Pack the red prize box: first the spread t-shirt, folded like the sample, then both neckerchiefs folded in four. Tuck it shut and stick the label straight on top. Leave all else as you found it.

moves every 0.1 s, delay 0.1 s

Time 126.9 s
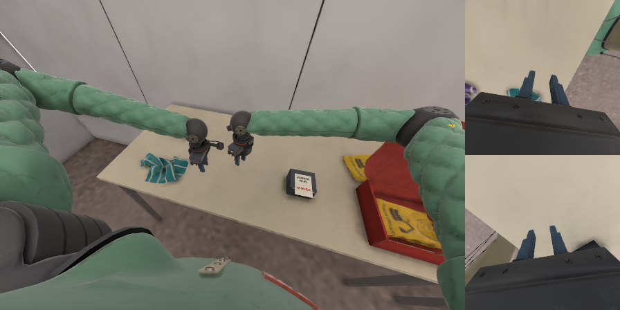C549 R507642362500600499570500571030e629568329 L466646356501600500476500403030e350545349 E517549

R456503515501509500500 L458504504500499501500e463519459
R456504515501509500500 L457504504
R456505515501510501500 L457504504
R457506514500510501500 L458504503500499500500
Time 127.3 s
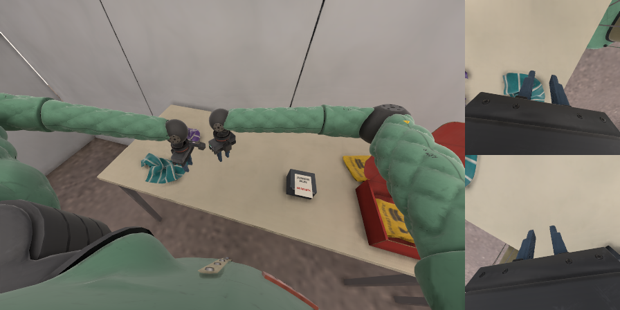C549 R490644369501600500579500562030e611571338 L449648358500600500477500403030e334551329 E517549

R458506515500510500500e454510513 L459503503
R458506515501510500500e452508512 L458503504
R457506514501510500500e450510510 L458504504500499501500
R456507514501511500500e451512507 L457504504
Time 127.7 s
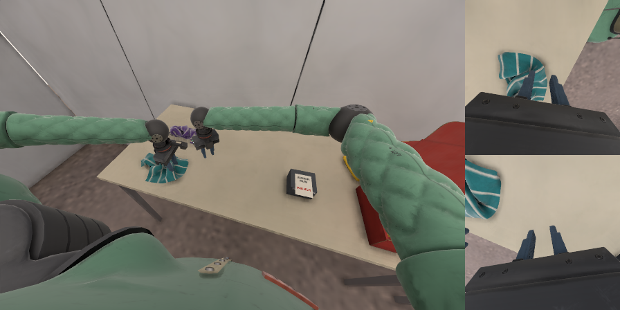C549 R468648377501600499588500547030e592575344 L428650361501600500478500402030e322554310 E517549

R457507515501511501500e448511506 L457503504
R457507515501511501500 L458503503501499500500
R457507514501510500500 L459503503
R457507514501510500500 L458504504500499501500
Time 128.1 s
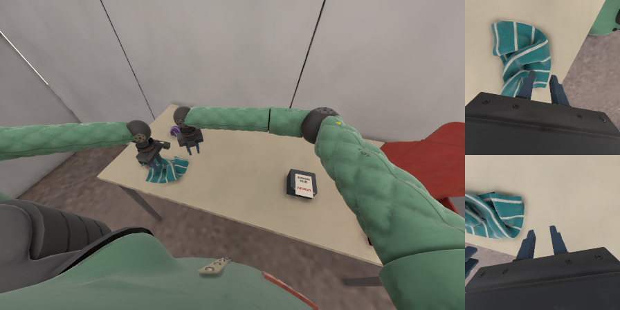C549 R449652384500600499595500531030e572579347 L409653363501600500479500402030e316557291 E517549

R462505513501509501500e451507498 L462503503500499501500e494506477
R468505511501508501500e456506497 L468502503
R476503509501507500500e463505496 L476501502
R483501506501505500500e471505496 L484501500
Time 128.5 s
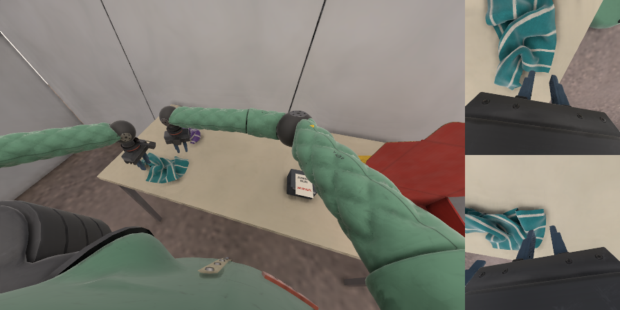C549 R433655390501600499598500518030e553582347 L394655365500600500480500402030e313560278 E517549

R492499503e482503497 L492499499
L498498499
R502498499
hold
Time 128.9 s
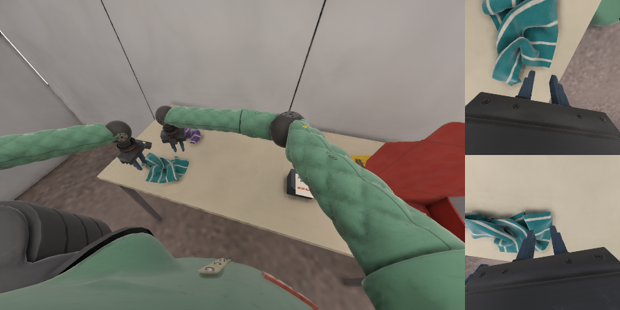C549 R430655392501600500599499515030e547582346 L390655366500600500480500402030e312560275 E517549

hold
hold
hold
R502498498 L502498498
hold
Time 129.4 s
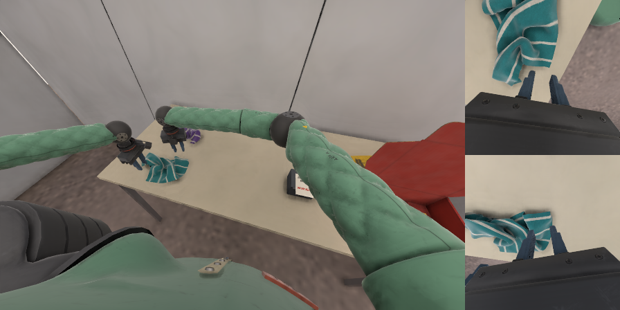C549 R430655392501600500599499515030e547582346 L390655366500600500480500402030e312560275 E517549

hold
hold
hold
R500510500500504500497 L500510499500500500497
R500521501500507500500 L500521499
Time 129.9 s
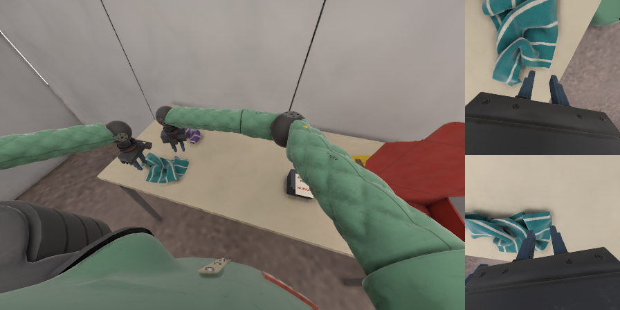C549 R430655391501600500599499515030e548582346 L391655365500600500480500402030e312560275 E517549

R500526501500509500500 L501526499
R500525501500509501500 L501524499500501500500
R501524501500508501500e487515494 L501523498
R501523500500508500500 L501523498
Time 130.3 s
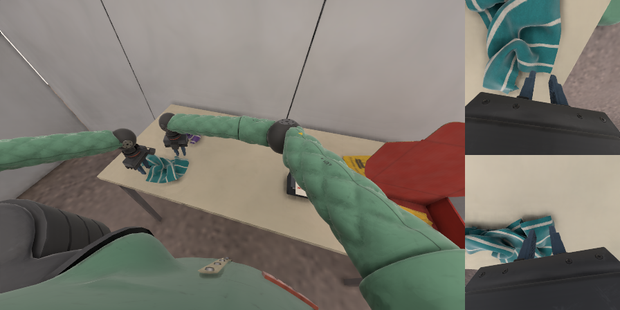C549 R430666393500600500600500503027e546589344 L391666366500600499480500402027e313559280 E517549

R500517500501505500500 L501518498501501500500
R500513498 L500513498
R500510498 L500510498
R500510499 L501509499
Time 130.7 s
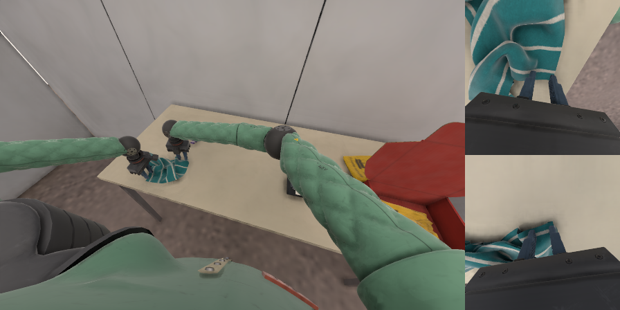C549 R430675393500600500600500495027e544594342 L391674365500600500479500402027e314558285 E517549

R500509499 L501509500
R500509498 L501509499
R500505498 L500505498
L500502498
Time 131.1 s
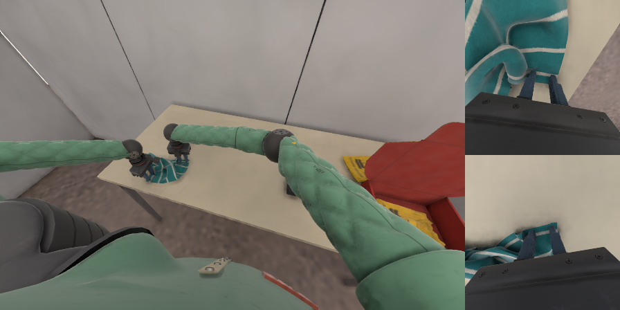C549 R430680393500600500600500496027e543596342 L391679366500600500478500402027e315558289 E517549

hold
hold
R500503499500500500494 L500502499500500500494
hold
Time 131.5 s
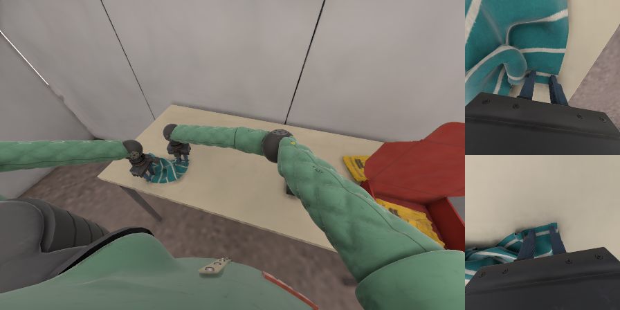C549 R429680393501600500600499496027e542596342 L390680366500600500479500402027e315558290 E517549

hold
R501502499500500501494 L500502498500500500494
hold
R501502498499500501494 L500502499500500500494
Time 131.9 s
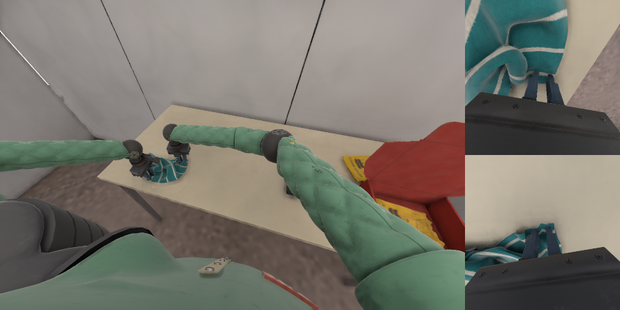C549 R429680394501600500600499496016e541596342 L390680366500600500479500402017e315558290 E517549

hold
R501502499500500501497 L500502498500500500497
hold
R501503498500500500497 L500502498500500500497
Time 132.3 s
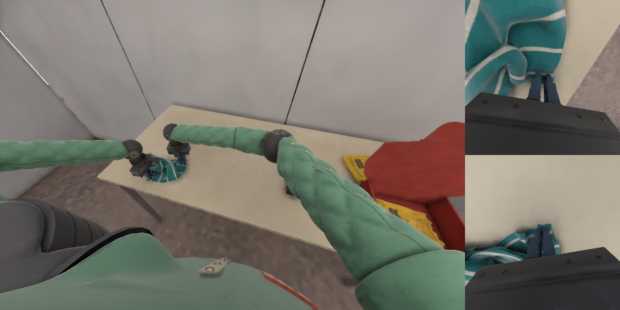C549 R429680394500600500600500496004e541596342 L390680366500600500478500402008e315558290 E517549

hold
hold
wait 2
R501502499500500501504
hold
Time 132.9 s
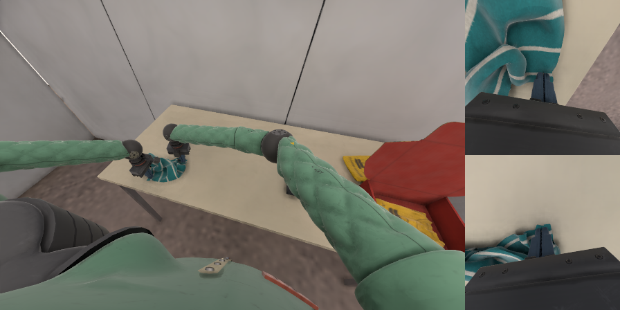C549 R429680394501600500600499496001e541596342 L390680366500600500478500402001e315558289 E517549

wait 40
L501501499
hold
hold
hold
R503497498 L501497498500499500500
R505492498e498496502 L501491498
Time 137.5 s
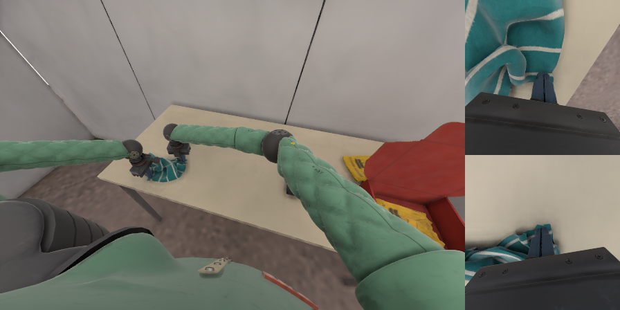C549 R429680393500600500600500496001e542596342 L391680366500600500479500402000e315558289 E517549

R507484498500499500500 L501483498500499500500e498497498
R508476498 L502476498500498500500
R509473498500499500500 L502474496500497500500
R509475497500499500500 L502475498
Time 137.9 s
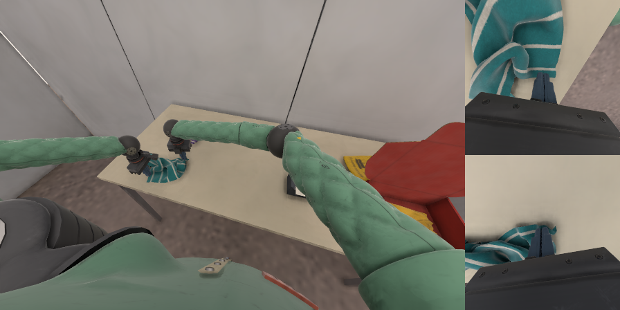C549 R432672393501600500600499497001e546592343 L391672365500600500481500402000e314557285 E517549

R509476498500498500500 L501476498500498500500
R509475499 L502476499500497500500
R509476499500499500500e503489503 L502476498500497500500
R509477498500499500500e503488503 L502476498500498500500
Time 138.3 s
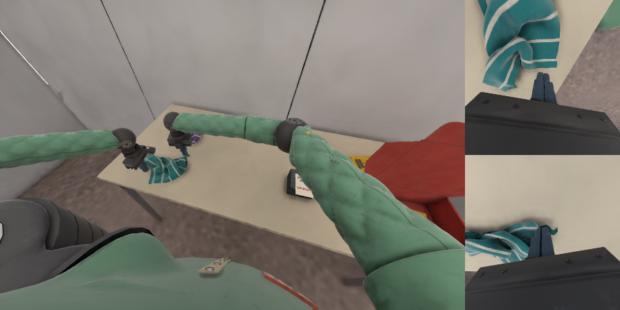C549 R435663393500600500600500499001e552588345 L391663365500600500485500401000e313556280 E517549

R507480498 L501480498500498500500
R505486498500499500500 L501487498
R502493498 L501494499
R501497499
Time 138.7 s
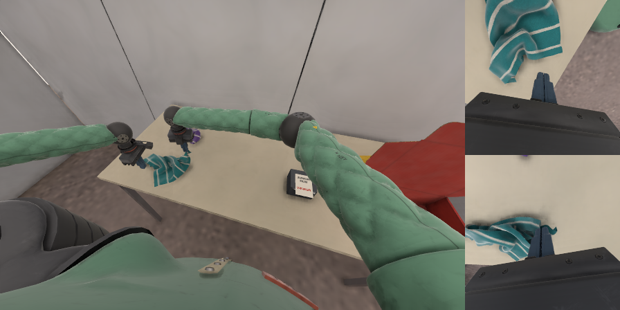C549 R438655392500600500600500500001e555583347 L392655365500600500488500401000e312556277 E517549

hold
hold
L501498498
L501498498500500500540
L502502497500497500500
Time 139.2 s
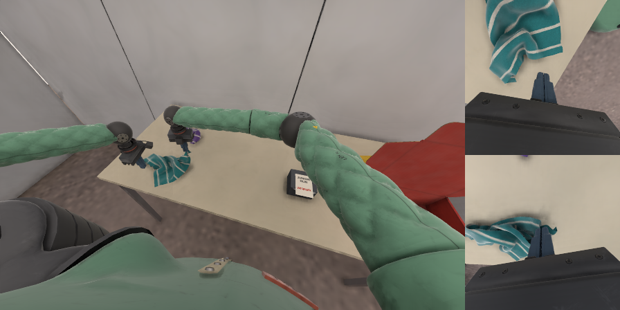C549 R438655392500600500600500500001e556583346 L392655365500600500487500401000e312556276 E517549

L504506496500493500500
L506512495500489501500
L509516494500485500500
L510519493501483500500
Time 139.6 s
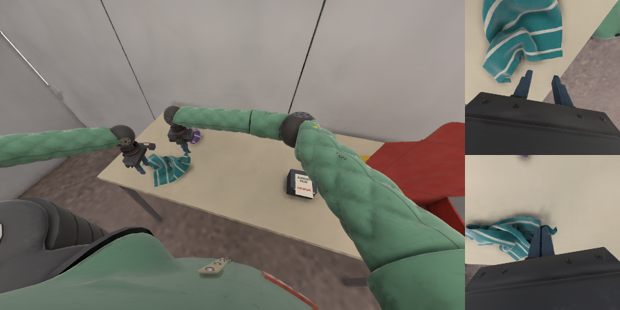C549 R438655392500600500600500500001e556583347 L394660363500600499500499400040e312556278 E517549

L509519493500483500500
L509518493500482500500
L510517493500483500500
L508515493500486500500
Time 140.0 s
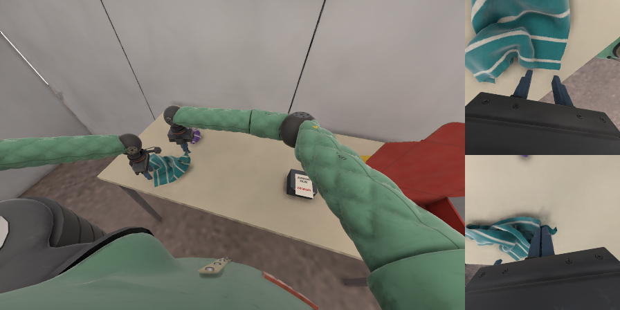C549 R438655392500600500600500500001e556583347 L397669361500600500527500404040e314556284 E517549

L505510496500491500500
L503509497500495500500
L501509498
L501510498
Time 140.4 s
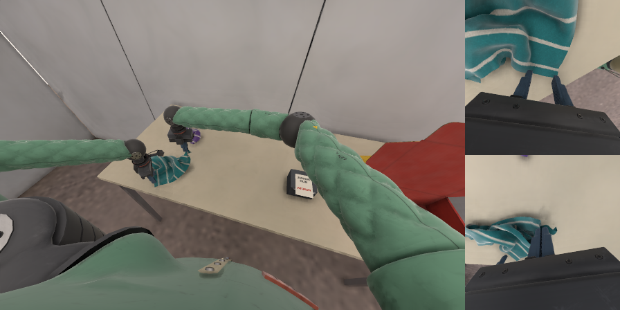C549 R438655392500600500600500500001e556583346 L399674359500600499539499408040e315557288 E517549

L501510499
L501510499
L501509499
L500506498
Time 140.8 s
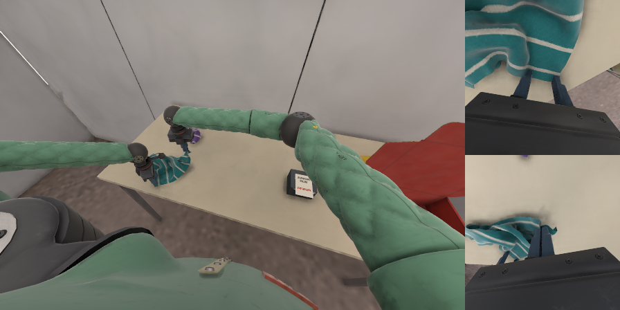C549 R438655392500600500600500500001e556583346 L399679359500600499539499408040e316557291 E517549

hold
hold
hold
L500502498500500500497
L500502498500500500496
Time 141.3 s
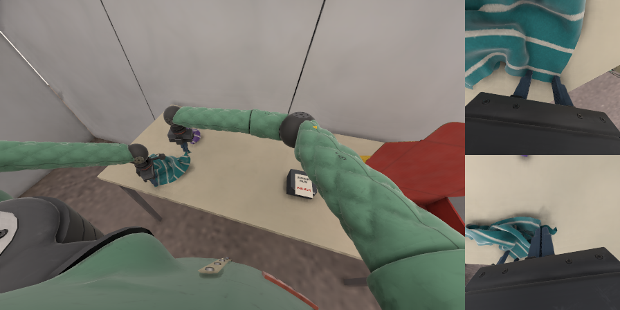C549 R438655392500600500600500500001e555583347 L399680360500600500539500408040e316557292 E517549

hold
L500502499500500500497
hold
L500502498500500500497
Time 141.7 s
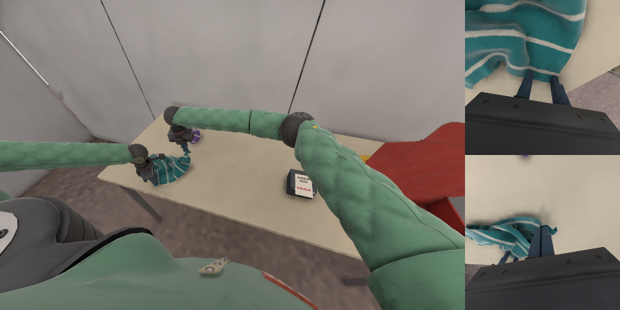C549 R438655392500600500600500500001e555583347 L399680360500600500539500408033e316557292 E517549

hold
L500502498500500500497
hold
L500502498500500500497
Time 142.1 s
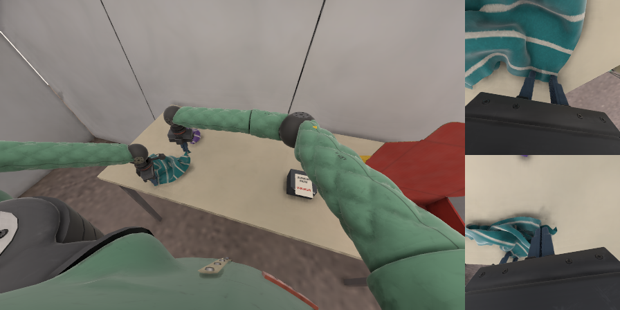C549 R438655392500600500600500500001e555583347 L399680360500600500539500408028e316557292 E517549

hold
L500502499499500500497
hold
L500502499500500500497
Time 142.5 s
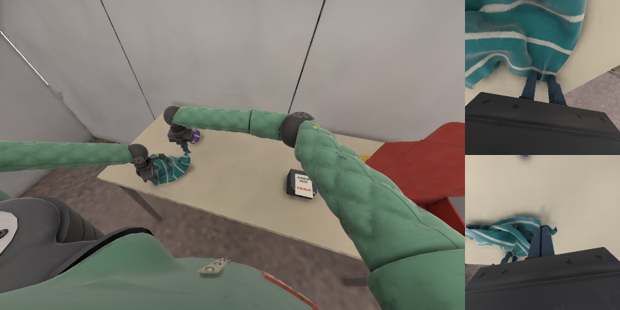C549 R438655392500600500600500500001e555583347 L399680360500600500539500408023e316557292 E517549

hold
L500502498500500500497
hold
L500502498500500500497
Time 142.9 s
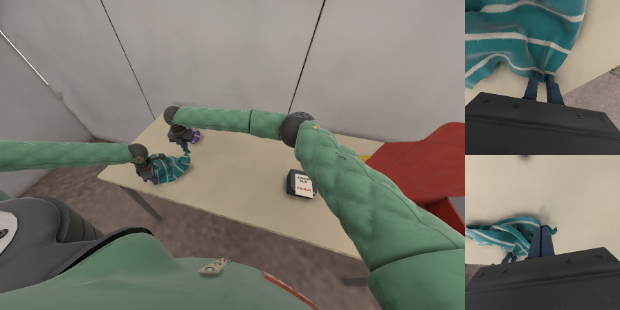C549 R438655392500600500600500500001e555583347 L399680360500600500539500408017e316557292 E517549

hold
L500502498500500500497
hold
L500502498500500500497
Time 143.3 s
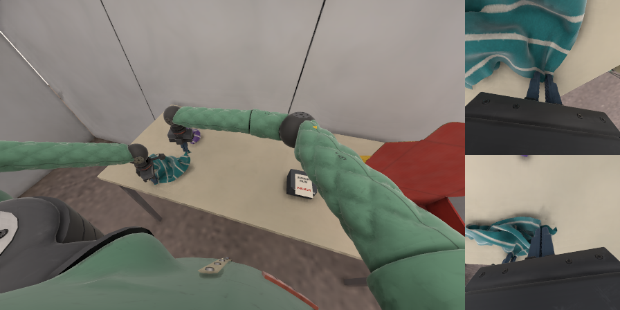C549 R438655392500600500600500500001e555583347 L399680360500600500539500408012e316557292 E517549

hold
hold
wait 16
L500502498500500500497
hold
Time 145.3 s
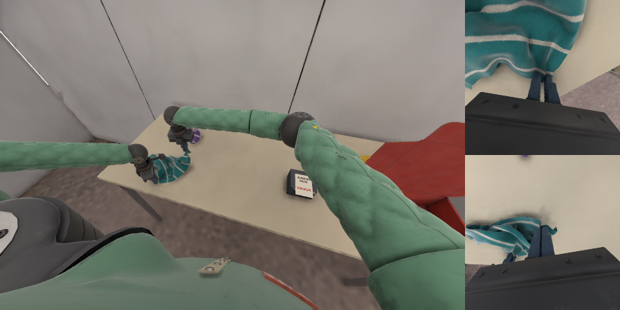C549 R438655392500600500600500500001e555583347 L399680360501600500539500408009e316557292 E517549

L500502498499500500497
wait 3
L501502498500500500504
hold
hold
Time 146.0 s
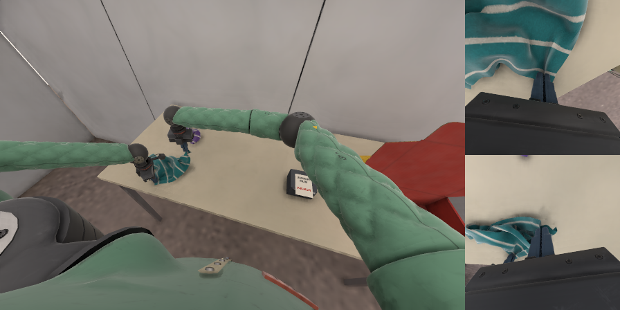C549 R438655392500600500600500500001e555583347 L399680360500600500539500408002e316557292 E517549

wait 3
R503496499 L502495498
R506494500 L504488498500499500500
R509492500 L506478498500498500500
R512490500 L508469497500497500500e498500492
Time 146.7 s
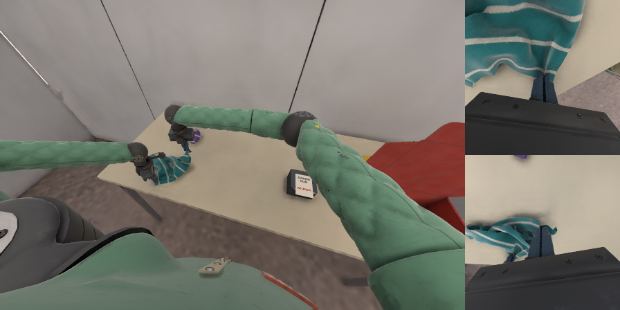C549 R439654392500600500600500500001e557582347 L400678359500600500539499408002e316557291 E517549

R514487500 L509463497500497501500e498502490
R515487501 L511460497500497501500
R517485503 L514460497500495500500
R519483504499501500500 L517463497500494500500
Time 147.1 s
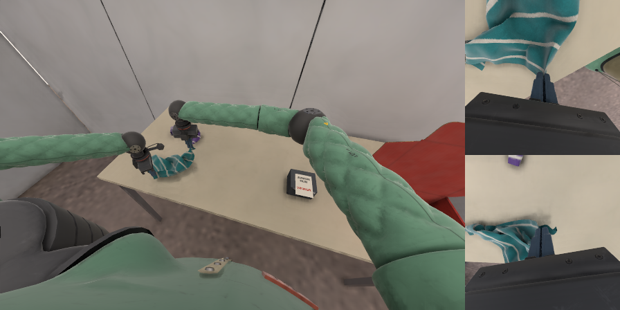C549 R446649394500600500600500500001e562580347 L404660359500600500544500410002e314557285 E517549

R523479507499502500500 L523465498500493500500
R525476508500503500500e513487502 L528467498500491500500
R527475509500503500500 L530468498500490500500
R525475509500503500500 L529470498500491500500
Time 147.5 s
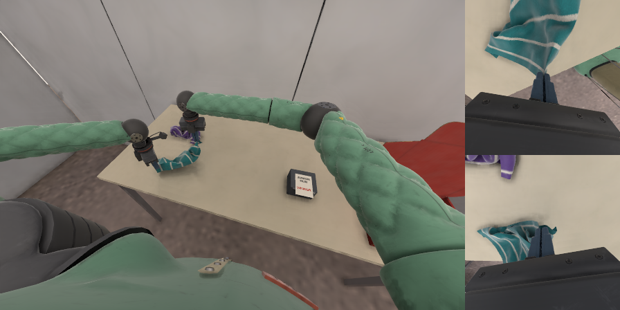C549 R456640397500600500600500497001e571575348 L414646358500600500555500416002e314556288 E517549

R526474509500503500500 L530469497499491500500
R526473509500503500500 L532468497500490500500
R527474510500504500500 L531469497500490500500
R526474509500504500500 L531469497500490499500
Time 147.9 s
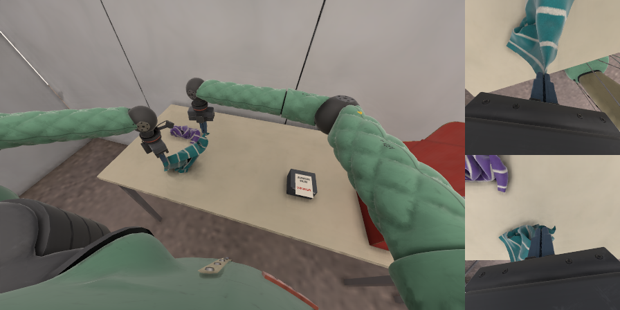C549 R465630401500600500600500493001e580570347 L426634357500600500565500424002e318555298 E517549

R526475509500503500500e510487500 L530469498500490499500
R526474509500503500500 L530470498500491500500
R526476508500503500500 L531473497500492500500
R528480506500503500500 L534476496500492500500e520488536
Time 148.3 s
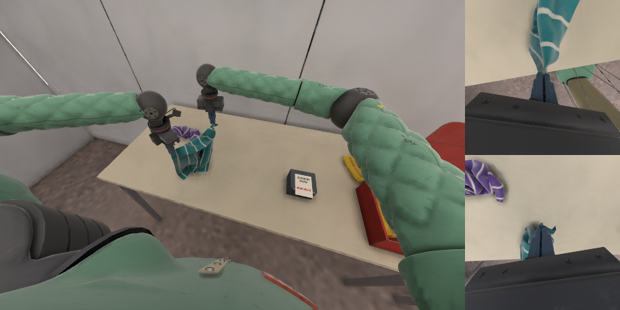C549 R478619406500600500599500487001e589563346 L440620357500600500577500436002e323552310 E517549

R530483504500503500500 L537480494499492500500e525486541
R531486502500502500500 L539485494500494500500e527487541
R532487501500502499500 L541488493500495500500e531488543
R532489500500503500500 L541489492500494500500e533489542
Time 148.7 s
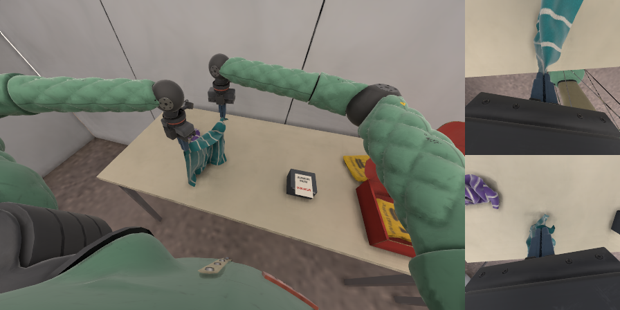C549 R491612408500600500599500483001e598560344 L456612355500600500583500444002e333546327 E517549

R531489500500503500500 L541489492500494499500e534488539
R533489500500502500500 L542489492500495499500
R532489500500502500500 L541489493500495500500
R532489500500502500500e516496494 L541489493500495500500
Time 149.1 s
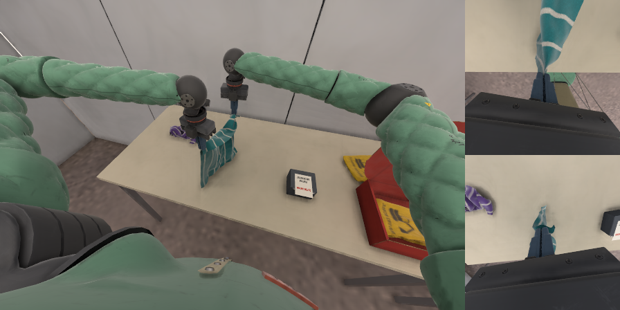C549 R502608409500600500598500480001e609558340 L472608352500600500587500451002e347540345 E517549

R531489500500502500500 L541490493500495499500
R532488501500503500500 L541489492500494499500e542488530
R532489500500503500500 L541489492500494500500
R533488500500502500500 L542488492500494500500
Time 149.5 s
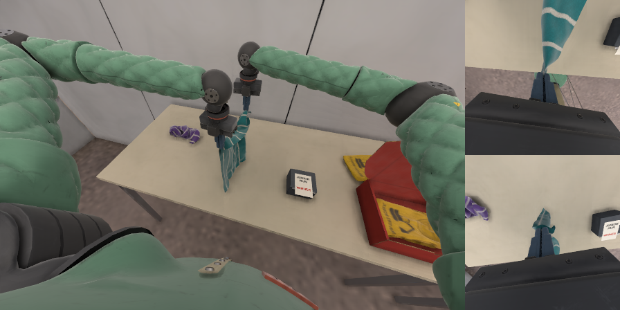C549 R516604410500600500597500476001e619555335 L489604349500600500591500458002e365534359 E517549

R532489500500502500500 L541490493500495500500
R530489500500503499500 L540489493500495499500
R527491500 L536490493500495499500e538493517
R524491500500502500500 L531491494500496500500e535492514
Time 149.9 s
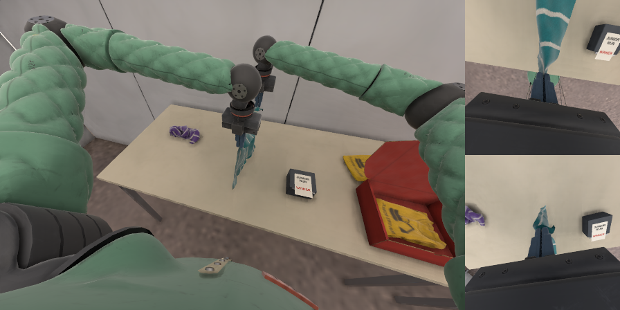C549 R531599410500600500596499472001e627553331 L508599346500600500594500467002e385530370 E517549

R519492499 L525493495500497500500
R514494499500501500500 L517495495500498500500
R507496499 L509497497
hold
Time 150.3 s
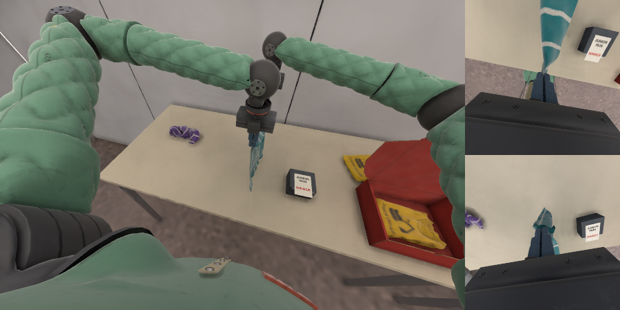C549 R537597411500600500596500471001e632552328 L517597345500600500596500470002e397526375 E517549

L500499499
hold
hold
hold
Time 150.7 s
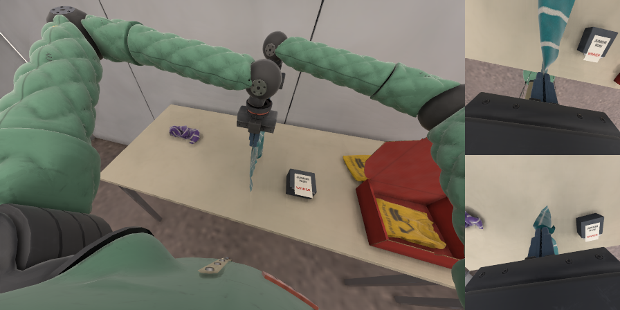C549 R538597411500600499596499471001e633552327 L518597345500600500596500471002e398526375 E517549

hold
hold
hold
hold
